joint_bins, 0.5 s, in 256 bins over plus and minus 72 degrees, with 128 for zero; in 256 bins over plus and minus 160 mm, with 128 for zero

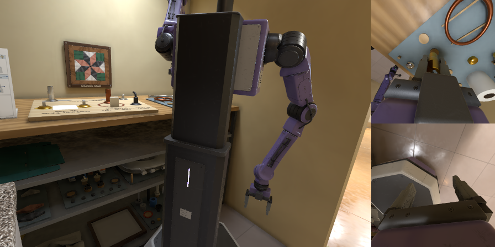R joints 39 23 40 64 -147 -26 118, 200 -242 421, 0 0 -100, 0 -100 0, 94. L joints 159 5 -21 123 18 -41 92, 399 375 969, 1 0 -100, 94 33 1, 29. Torso joints 759. Base. Camera -740 -228 1082, 88 39 -27, 43 -90 7

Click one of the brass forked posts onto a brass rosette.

128 128 128 127 129 129 128 255 140 131 113 139 121 130 117 0 128 128 128 128
